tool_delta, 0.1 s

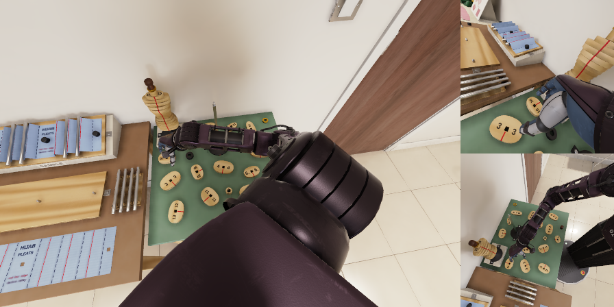R -231 590 320, -28 93 -25, -67 0 74, 43, tips 13 0 105, 13 76 106, 5 37 63, -8 34 55, -18 33 50. Base. Head -49 61. Camera 731, 0 87 49, 100 0 0

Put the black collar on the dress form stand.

R450508525496502510497t500505500i500500499m500500499r500500501l500500500 B500500500 E501500
